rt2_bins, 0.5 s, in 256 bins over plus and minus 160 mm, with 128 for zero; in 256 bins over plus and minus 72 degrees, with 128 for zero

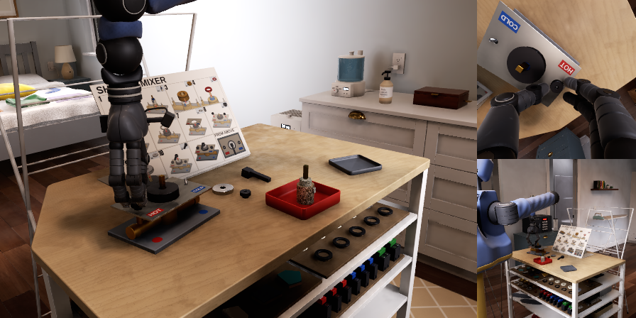R 791 178 101, -1 2 -100, -51 86 3, 26, tips 0 -25 176, 15 23 178, -15 24 178. Camera 233 694 420, 50 -80 -33, -85 -52 -4

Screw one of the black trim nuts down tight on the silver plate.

0 129 129 128 128 128 225 213 128 128 128 128 128 128 128 128 128
